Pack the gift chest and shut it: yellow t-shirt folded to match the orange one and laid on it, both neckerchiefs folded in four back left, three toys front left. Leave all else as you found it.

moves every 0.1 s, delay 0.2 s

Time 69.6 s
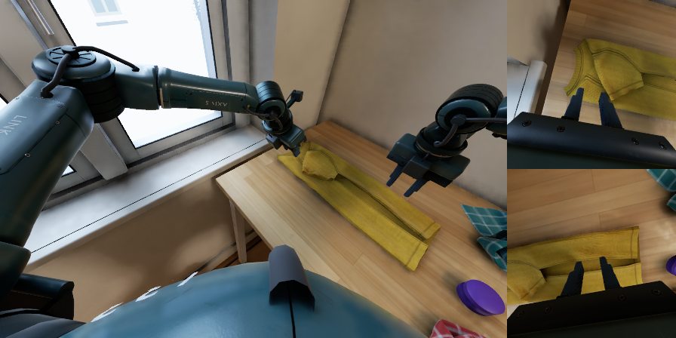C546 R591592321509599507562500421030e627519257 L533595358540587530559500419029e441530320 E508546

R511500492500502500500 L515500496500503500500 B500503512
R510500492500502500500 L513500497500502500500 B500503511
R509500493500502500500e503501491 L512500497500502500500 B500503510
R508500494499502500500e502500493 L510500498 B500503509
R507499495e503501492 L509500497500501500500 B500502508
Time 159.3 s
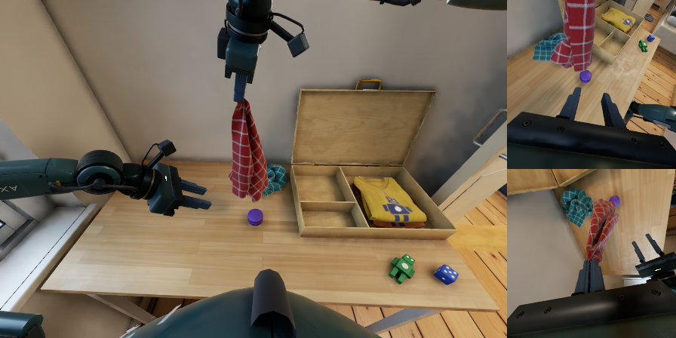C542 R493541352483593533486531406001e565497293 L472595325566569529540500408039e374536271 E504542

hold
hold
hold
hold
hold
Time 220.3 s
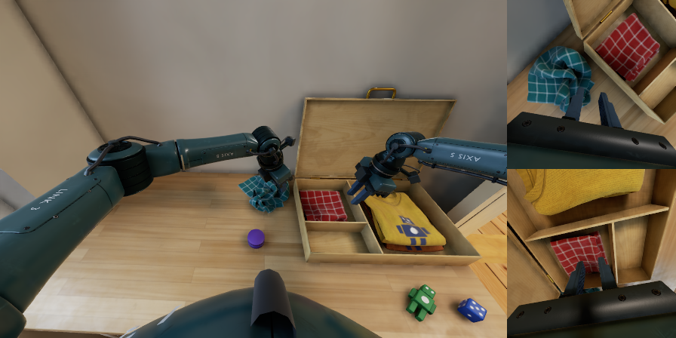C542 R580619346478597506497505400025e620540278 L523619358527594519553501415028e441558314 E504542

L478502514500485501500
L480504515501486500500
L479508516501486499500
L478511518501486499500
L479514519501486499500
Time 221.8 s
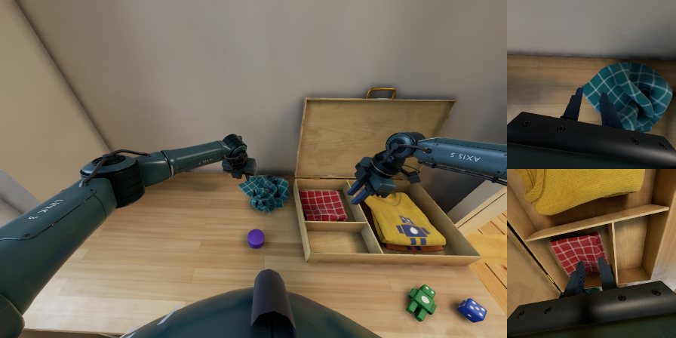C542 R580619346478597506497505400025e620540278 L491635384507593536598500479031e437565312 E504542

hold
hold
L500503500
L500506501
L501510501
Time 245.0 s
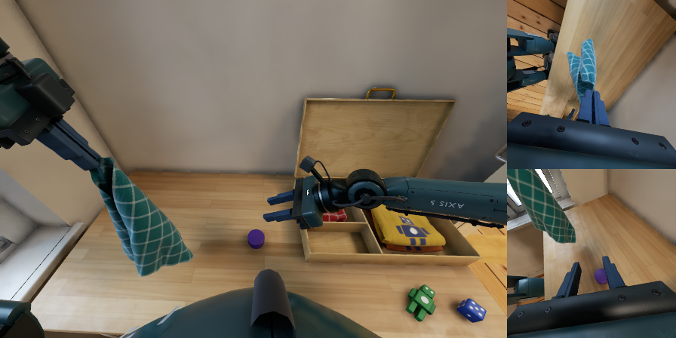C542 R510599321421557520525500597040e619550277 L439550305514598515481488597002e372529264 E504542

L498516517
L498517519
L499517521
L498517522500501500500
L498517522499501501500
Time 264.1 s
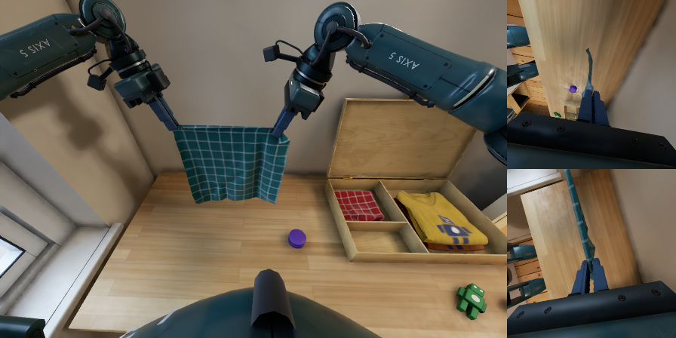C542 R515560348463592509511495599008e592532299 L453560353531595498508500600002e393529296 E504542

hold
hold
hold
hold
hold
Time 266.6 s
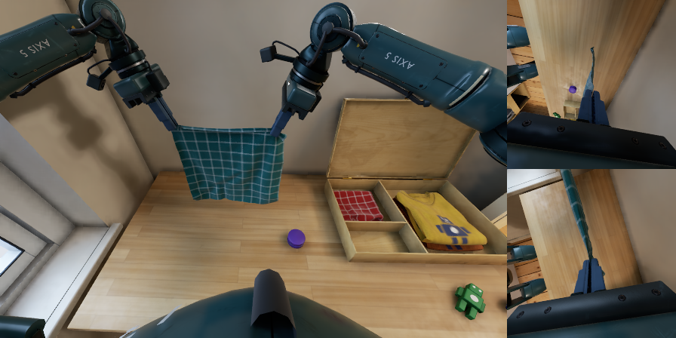C542 R514561349464593509512495599002e591532300 L452561353531595498507500600002e393529296 E504542

R491500501 L490500500 B500490500
R490500501 L490500500 B500489500
R489500501 L489500501 B501489500
R487500500 L487500501 B501488500
R486500501 L486500501 B500486500
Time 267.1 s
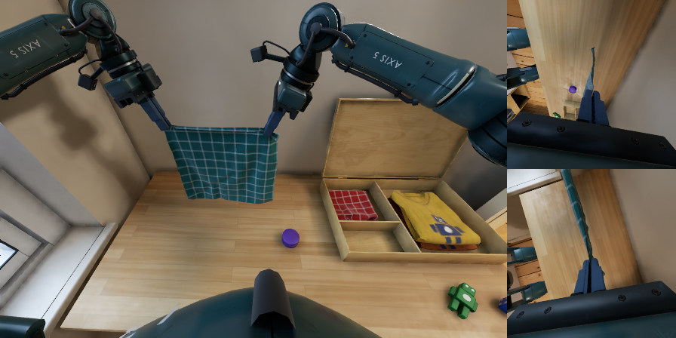C542 R509561349464593509512495599002e587531301 L447561353531595498507500600002e391530294 E504542

R486500501 L486500501 B500485500
R486500500 L486500500 B500484500
R484500500 L484500501 B501484500
R483500501 L483501501 B501483500
R484500501 L484500501 B500483500
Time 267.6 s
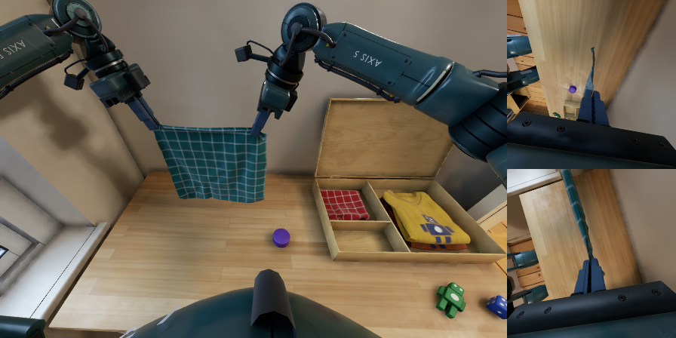C542 R501561349464593509512495599002e581531303 L440561354531595498507500600002e388530292 E504542

R484501501 L484500501 B500483500
R484500500 L484499500 B500483500
R483500501 L483500500 B501483500
R484500501 L483500501 B501484500
R484499501 L485500501 B500484500
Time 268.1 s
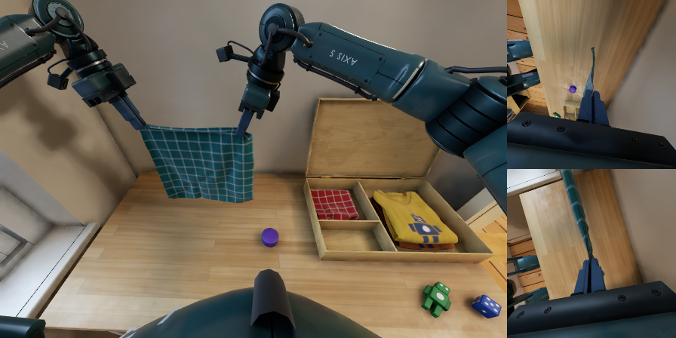C542 R493561350464593509512495599002e573530305 L431561354531595498507500600002e386531290 E504542

R484499501 L485501501 B500484500
R486500500 L485500500 B500485501
R487500501 L486500501 B501486501
R487500501 L487500501 B500487500
R488500500 L489500501 B500488500
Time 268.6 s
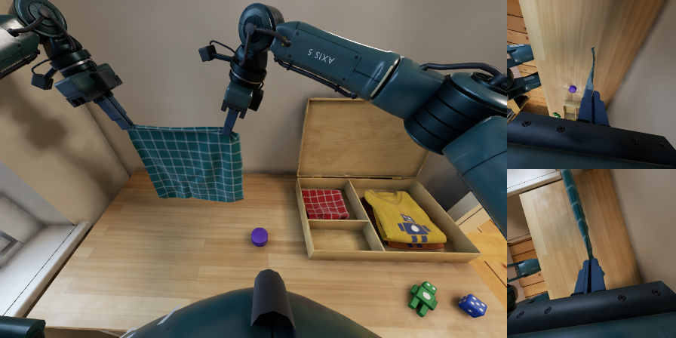C542 R484561350464593509512495599002e566529306 L423561355531595497507500600002e384532288 E504542

R490500500 L490500500 B500489500
R491500500 L490500500 B501491500
R492500501 L492500501 B500492500
R493500501 L494500501 B500494500
R496499500 L495500500 B500495500
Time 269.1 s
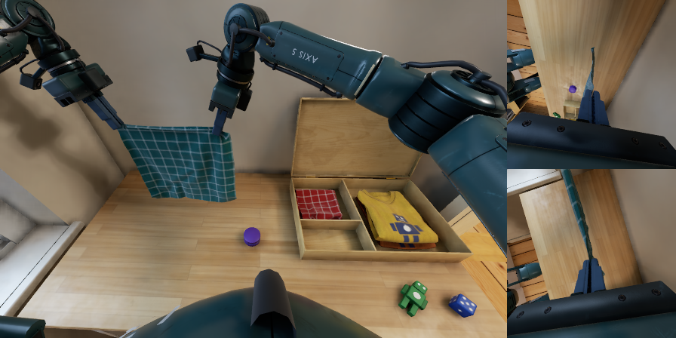C542 R479561350463593509512495599002e560529306 L417561355531595497507500600002e384532287 E504542

R497500500 B500496500
L498500500
L499500500
hold
hold
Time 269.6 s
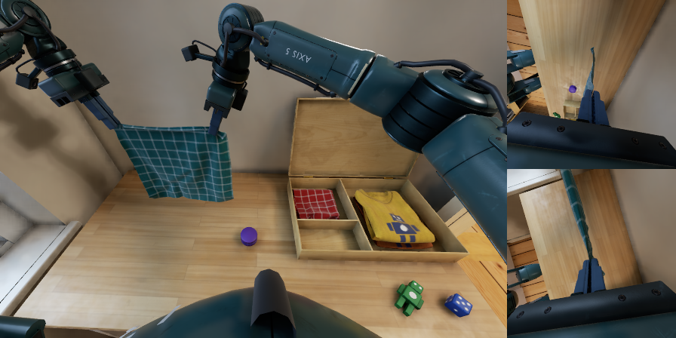C542 R477561351463593509512495599002e558528306 L415561355531595497507500600002e384532286 E504542

R500500500
hold
hold
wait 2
R500500497 L500500497
R499501494 L499501494
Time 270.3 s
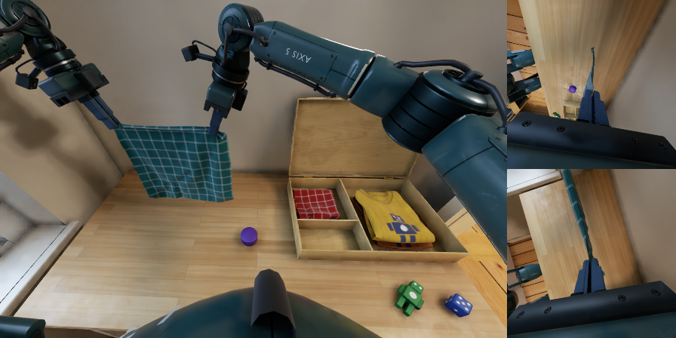C542 R477561350463593509512495599002e558528306 L415561355531595497507500600002e384532286 E504542

R499501489 L498501488
R498502483 L498502483
R498502478 L498502478
R498503474 L498503474
R497503470 L497503470
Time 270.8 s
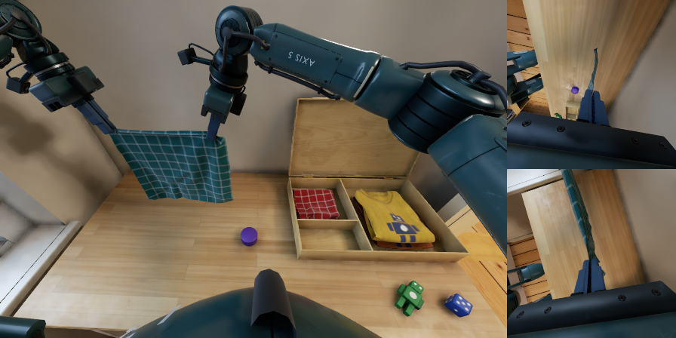C542 R476561345464593509512495599002e561529306 L415561349531595498507500600002e381533282 E504542

R496504467 L497504467
R496504464 L497504465
R496505463 L496505463
R496505462 L496505462
R496506461 L496506461
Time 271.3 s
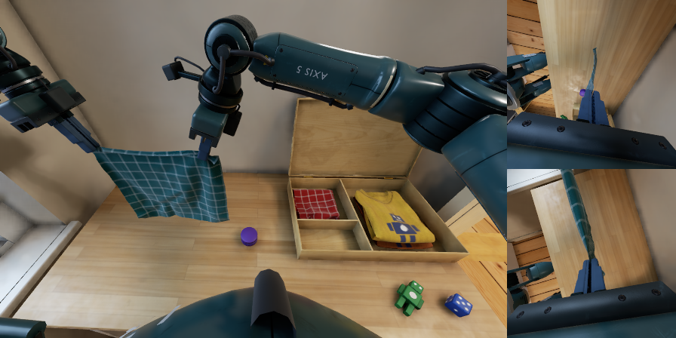C542 R474563328463593509512495599002e566529306 L413563333530595498507500600002e373536269 E504542

R496506462 L496506462
R496506463 L496507463
R496507463 L497507464499500499500
R496507465 L497507466
R497507469 L497507469
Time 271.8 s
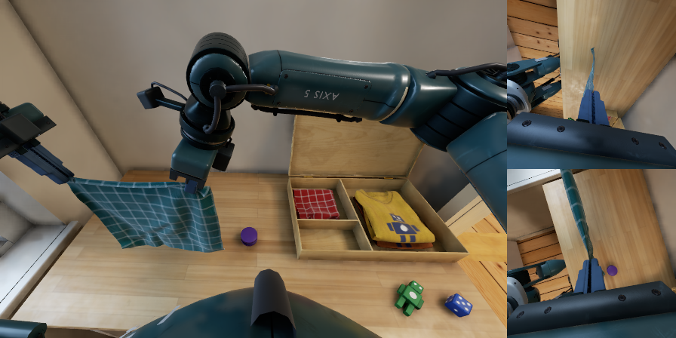C542 R472567308463593509512495599002e567528306 L411567312530595498507500600002e368539250 E504542

R497507472 L497507472
R497508477 L498508476e501507475
R498508481 L498508481e502507479
R499508486 L498508487e502504484
R499508492 L499508492e502502491
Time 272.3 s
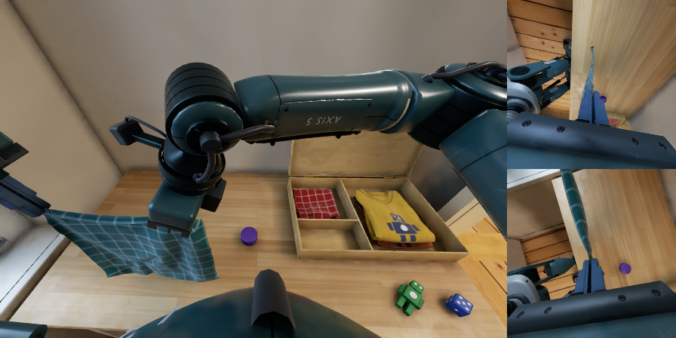C542 R470570293464593509512495599002e563526306 L409570297531595498507500600002e367541233 E504542

R500510500 L500510500
R500512507 L500512507
R501514515 L501514514
R502515519 L501515519
R502515522 L502516522
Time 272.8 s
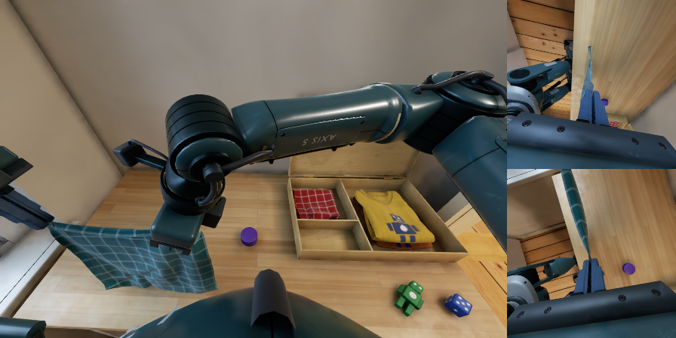C542 R470576292464593509512495599002e562529306 L409576296531595497507501600002e367543229 E504542

R502516522 L501516522
R501516522 L501516522
R502517521 L501516521
R502516521 L502517521
R502517522 L502517522
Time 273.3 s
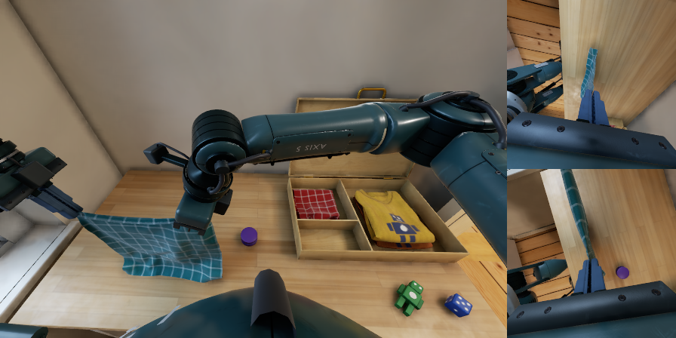C542 R471585303464593509512495599002e565535307 L410585308531595497507501600002e367542238 E504542

R501518523 L501517523
R501518523 L501518523
R502518522 L501518522
R502517521 L501517522
R501517519 L501517520501500501500
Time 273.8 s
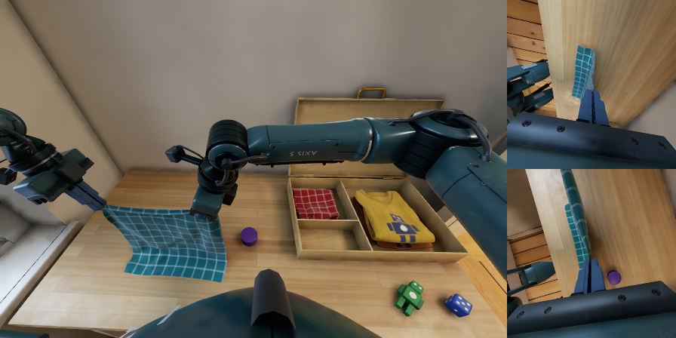C542 R472594315464593509512495599002e567541307 L411594320531595497507501600002e368541249 E504542

R501518518 L501518519
R501519518 L501519518
R501519518 L501519517
R501521517 L501521517
R501522516 L501522517
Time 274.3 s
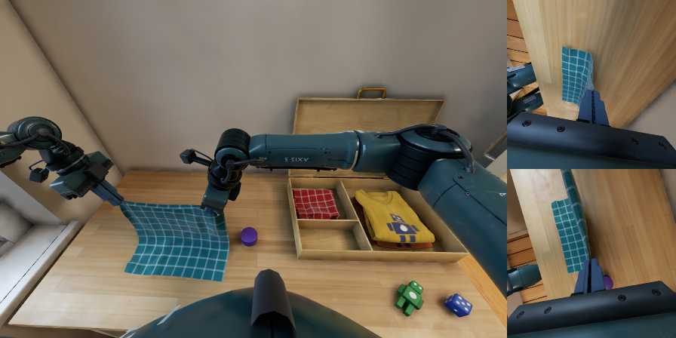C542 R473604325464593509512495599002e567547307 L412604330531595497507500600002e370542260 E504542

R501521515 L501521516
R501518514 L501518513
R501513510 L501513509
R501508506 L500508507
R501504503 L500504504
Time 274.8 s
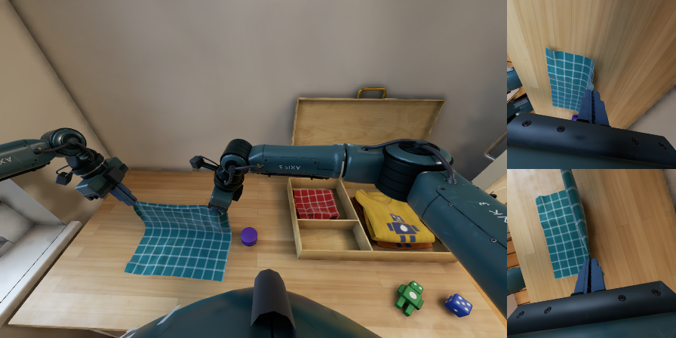C542 R473614333464593509512495599002e565553306 L412614338531595497507500600002e373545269 E504542

hold
R500500500
hold
L500500499
R500501498 L500501497
R499503495 L499503495
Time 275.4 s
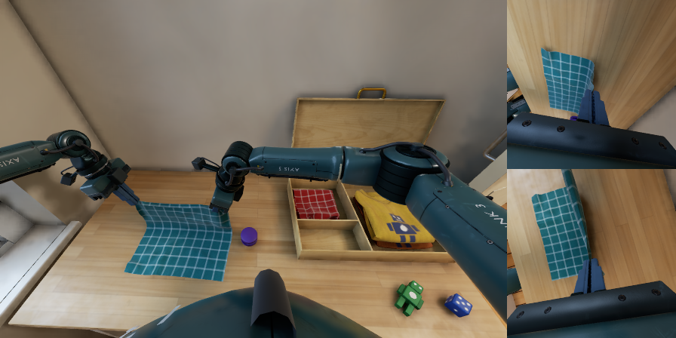C542 R474616334464593509512495599002e564555306 L412616339531595498507500600002e374546271 E504542

R499506491 L499506492
R498508488 L499508489
R499509486 L499509486
R499510484 L498510484
R499511484 L499511484
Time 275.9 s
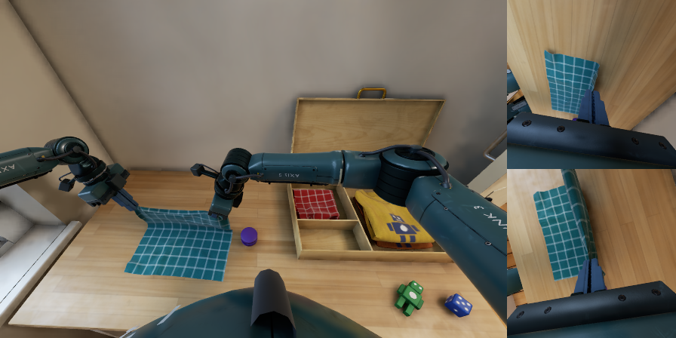C542 R473619330464593509512495599002e564556306 L412618335531595498507500600002e373546268 E504542

R498511485 L499511485
R499511485 L499512486
R499512485 L498513485
R499514485 L498514484
R498515484 L498515483
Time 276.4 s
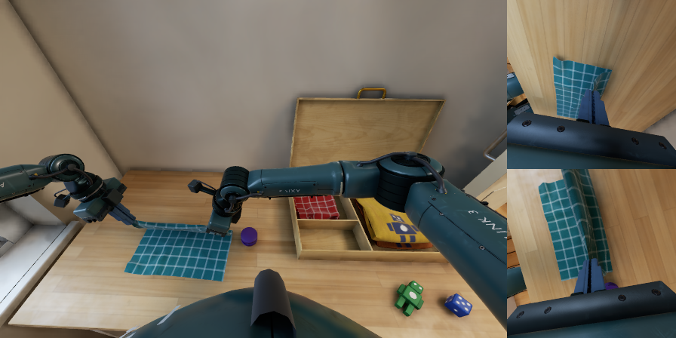C542 R472624322464593509512495599002e565558305 L411625327531595498507500600002e371546262 E504542

R498516482e498505499 L498516483
R498517482 L499516483
R498517483 L498516483
R498516483 L498517483
R499515485 L498516485
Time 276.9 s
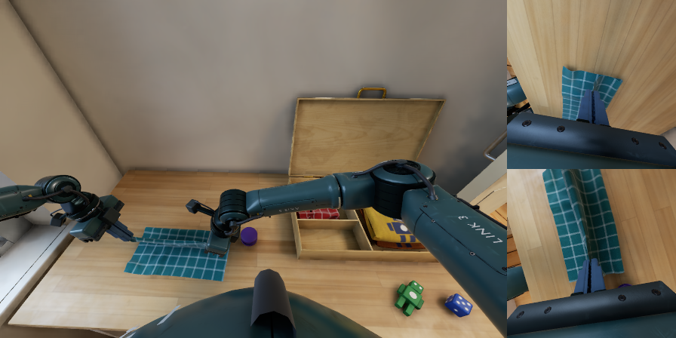C542 R471633314464593509512495599002e564562304 L410632318531595498507500600002e369546257 E504542

R499514486 L499514486
R499512487 L499512488
R499510489 L499510490
R499507493 L499507493
R500505496 L499505495
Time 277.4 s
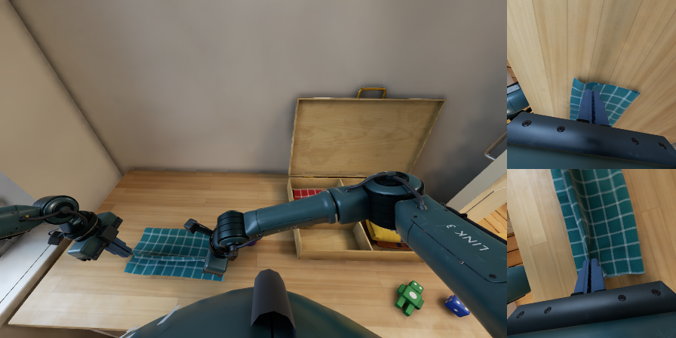C542 R471640306464593509512495599002e563567303 L410640311531595498507500600002e368547254 E504542

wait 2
R500500500
hold
L500500500
R500501499 L500502499
R500502497 L500503497
R500503496 L500504496
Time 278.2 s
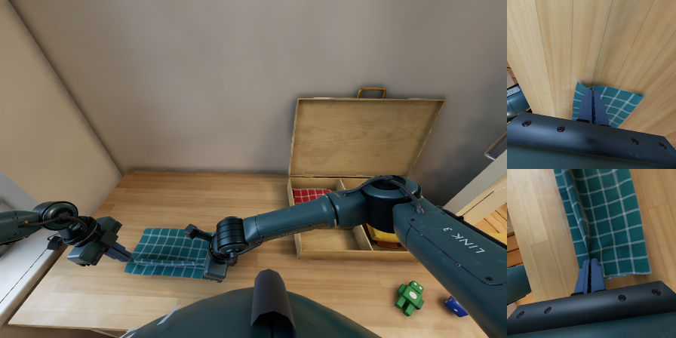C542 R470642304464593509512495599002e562569302 L409642309531595498507500600002e368547253 E504542

R500503495500500500506 L500503495500500500507
R500502496 L500502496
R500500497500500500508 L500501497500500500510
R500500498 L500500497
R500500498500500500507 L500500497500500500507
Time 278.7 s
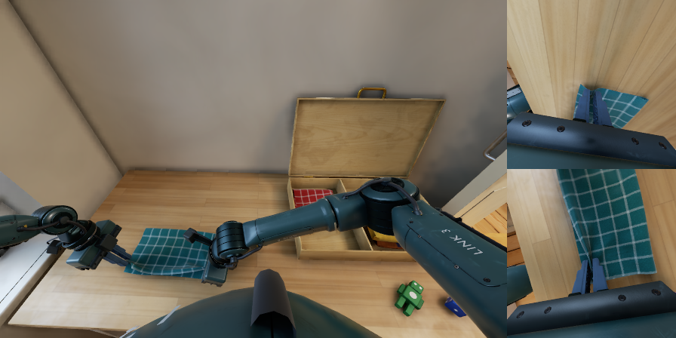C542 R470643302464593509512495599007e562570302 L409643307531595498507500600008e368547253 E504542

R500500497 L499500497
R500500496 L499500497
R501498495 L498498495
R502496493500500500504 L497497494500500500504
R503494494 L497494494
